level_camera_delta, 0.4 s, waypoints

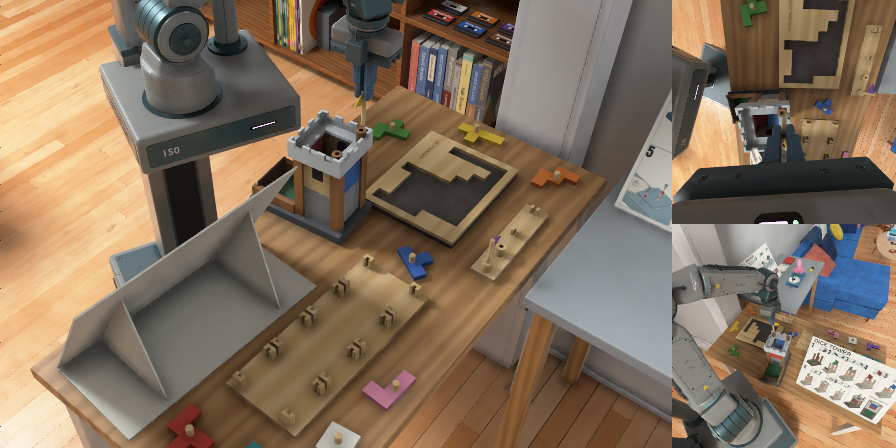R 57 786 1115, -1 100 -3, 86 -1 -52, 7. Base. Camera 1079, 1 71 71, 100 -1 0

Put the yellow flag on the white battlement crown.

R497503502500504500493 B500500500
